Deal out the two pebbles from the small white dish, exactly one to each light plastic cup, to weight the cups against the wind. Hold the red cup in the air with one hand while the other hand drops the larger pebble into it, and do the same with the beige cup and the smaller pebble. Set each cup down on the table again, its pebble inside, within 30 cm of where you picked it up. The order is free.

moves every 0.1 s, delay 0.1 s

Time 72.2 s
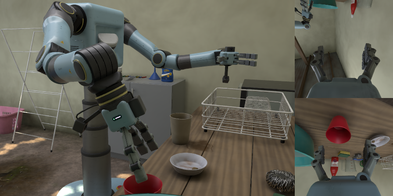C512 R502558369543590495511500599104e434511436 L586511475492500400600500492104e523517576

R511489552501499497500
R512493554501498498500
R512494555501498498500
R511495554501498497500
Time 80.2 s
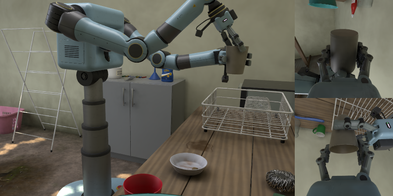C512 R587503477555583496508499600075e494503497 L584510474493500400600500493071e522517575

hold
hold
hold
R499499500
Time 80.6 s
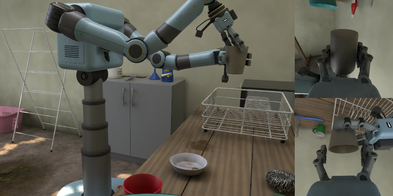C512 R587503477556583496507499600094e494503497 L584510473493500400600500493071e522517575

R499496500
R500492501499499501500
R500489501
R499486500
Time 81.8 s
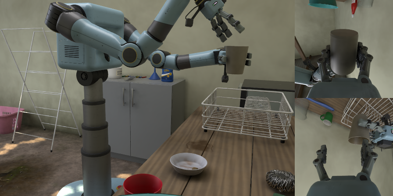C512 R575490462568573492491519598094e490507489 L584510473493500400600500493071e522517575

R470518464487489497500
R470528466487490502500
R472535470488491507500
R474538472489491509500
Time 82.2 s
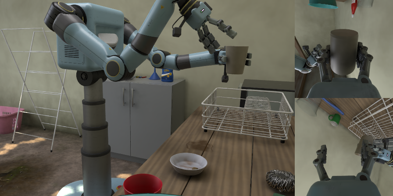C512 R563499448570570489477537590094e478520476 L584510473493500400600500493071e522517575

R475540472489491510500
R475540472489492511500
R475539472490492512500
R475539473492492513500
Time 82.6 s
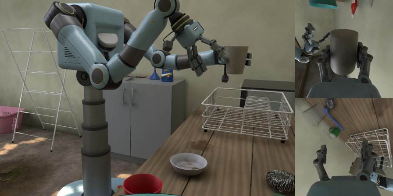C512 R552516436561578486459546579094e466527468 L584510473493500400600500493071e522517575

R475538474493492515500
R475537475494492516500
R476536476495491516500
R476536475496491516500
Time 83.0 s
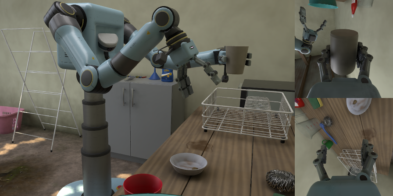C512 R542533424545588484440542568094e459529463 L584510474493500400600500493071e522517575

R476536475496491516500
R476537476497491515500
R480537481499492515500
R484535486502494514500
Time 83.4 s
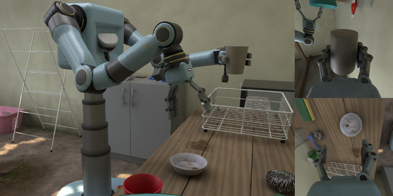C512 R532549414526596485423529557094e455528459 L584510473493500400600500493071e522517575

R490530492504496512500
R494524496504497510500
R498518499504498508500
R499513501504499506500
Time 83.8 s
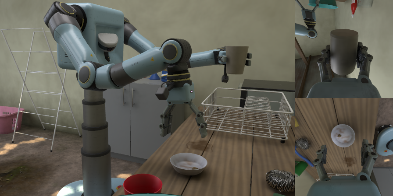C512 R528561411510599492416512553094e458525459 L584510473493500400600500493071e522517575

R500510501503500504500
R499507501502500503500
R499504501
hold
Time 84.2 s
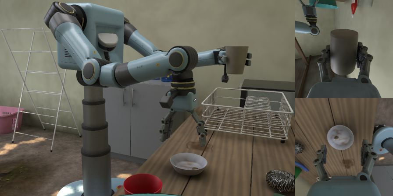C512 R528565411504600497415505553094e462522459 L584510473493500400600500493071e522517575

hold
hold
R499513500500500500488
R498526501
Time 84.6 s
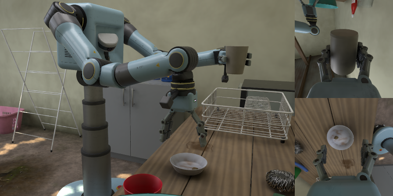C512 R528566411504600497415505553094e462522459 L584510473493500400600500493071e522517575

R498530502
R499525501
R500519501
R500515501
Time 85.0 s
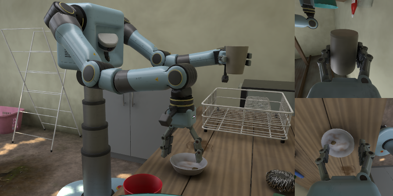C512 R527578411503600497415504553082e461524460 L584510473493500400600500493071e522517575

R500512500
R500510500
R499505500
hold
